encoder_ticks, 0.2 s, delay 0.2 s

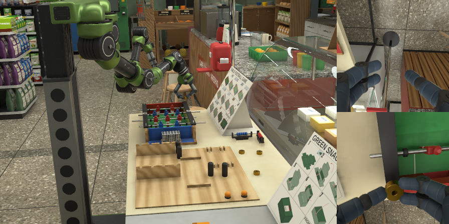R joints -57 51 50 -30 -81 -124, 495 335 907, -7 -1 -100, -100 0 7, 15, tips 0 -16 129, 12 16 130, -12 16 131. L joints 64 27 120 0 -103 -150, 347 668 1048, 34 -3 -94, 6 100 -1, 35, tips 0 27 145, 12 -26 147, -12 -26 146. Torso joints 568. Base. Camera 252 -1919 1559, 6 95 -31, 100 -8 -4
1397,2631,2622,1703,1122,641,15,0,-16,129,12,16,130,-12,16,131,2779,2355,3416,2051,871,341,35,0,27,145,12,-26,147,-12,-26,146,568,0,0,2048

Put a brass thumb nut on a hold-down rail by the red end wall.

1395,2633,2614,1702,1129,644,0,0,-11,126,12,10,127,-12,10,127,2779,2355,3416,2051,871,341,36,0,27,145,12,-26,147,-12,-26,146,568,0,0,2048
